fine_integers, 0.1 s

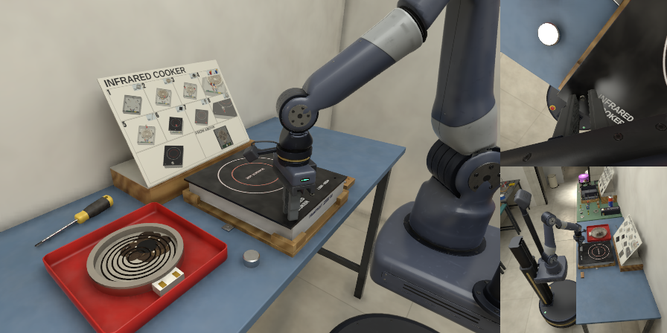R 325 235 78, -1 0 -100, 82 -57 -1, 16. Base. Camera 41 719 466, 57 -69 -45, -77 -63 0
32522,23507,7849,-27776,-14529,124,1621,0,0,0

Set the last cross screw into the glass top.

32486,21811,10193,-26282,-17142,15,1621,-1,-6,-1
